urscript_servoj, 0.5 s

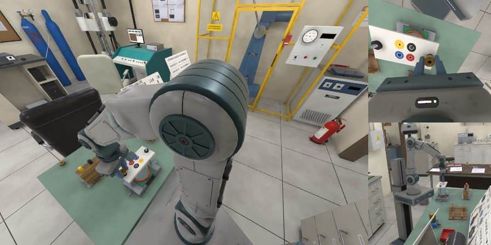R joints -17 -3 13 129 0 54 165, 339 163 1038, 0 -1 -100, -70 71 0, 26. Torso joints 509. Base. Camera -8 101 1528, 61 -44 -66, -59 -81 0
servoj([-0.2988, -0.0439, 0.2264, 2.2554, 0.0075, 0.9340, 2.8814])
rq_move(195)
set_torso([0.509])
set_base([0.000, 0.000, 0.0000])

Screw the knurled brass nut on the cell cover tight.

servoj([-0.3030, -0.0491, 0.2240, 2.2614, 0.0056, 0.9242, 2.7806])
rq_move(162)
set_base([0.000, 0.000, -0.0001])
